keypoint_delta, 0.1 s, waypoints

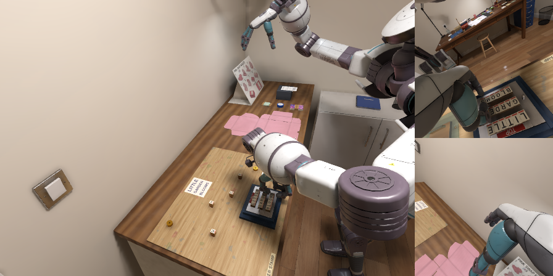R 239 269 1203, 0 100 0, -98 0 18, 119, tips 21 -14 152, 30 130 154, 6 130 155. L 213 735 639, -14 99 -2, -92 -12 36, 10, tips 24 -37 134, 26 -79 135, 9 -55 89. Base. Camera 1644, -5 56 83, 100 8 0

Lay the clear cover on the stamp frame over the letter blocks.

R499500500501499499501500499 L500499499504501499496500503t500500500i500500500m499501503 B500500500
